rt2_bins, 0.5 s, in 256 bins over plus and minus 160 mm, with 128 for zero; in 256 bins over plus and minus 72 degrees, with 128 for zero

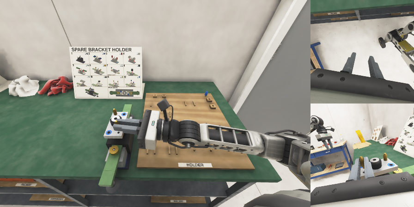R 382 -6 972, 47 88 0, 88 -47 0, 12. L 291 436 979, -1 0 -100, -62 -79 0, 36. Base. Head -20 40. Camera 120 -29 1259, 72 -26 -65, -34 -94 0

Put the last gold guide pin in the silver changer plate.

0 126 130 119 128 128 128 254 128 128 128 128 128 128 172 128 128 128 128 128
